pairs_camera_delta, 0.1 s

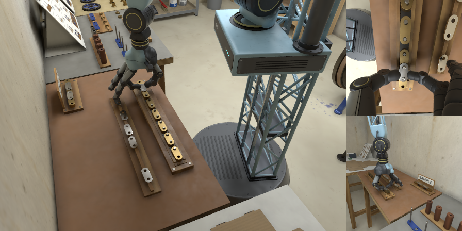R -120 -110 1059, -4 75 66, -93 22 -29, 14, tips 0 -21 158, 30 110 168, 0 17 160, -30 114 166. Camera 672, -1 -74 -67

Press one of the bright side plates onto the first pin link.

position x=+0 y=+5 z=+5 grip=-14 thumb thumb_x=+0 thumb_y=+3 thumb_z=-1 index index_x=+0 index_y=+0 index_z=+0 middle middle_x=+0 middle_y=-3 middle_z=-1 ring ring_x=+0 ring_y=+1 ring_z=-1
